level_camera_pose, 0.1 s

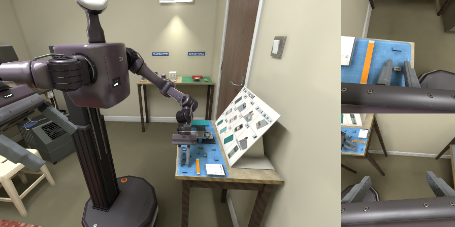R -229 182 266, 64 77 3, 8 -3 -100, 110. L 53 511 583, -5 80 -60, -100 0 7, 22. Base. Camera 535, -1 42 91, 100 2 0
R443546317564577503508497400110 L513628396495580440400500507022 B500500500

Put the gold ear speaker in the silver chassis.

R443546316 L513628396495580440400500507019
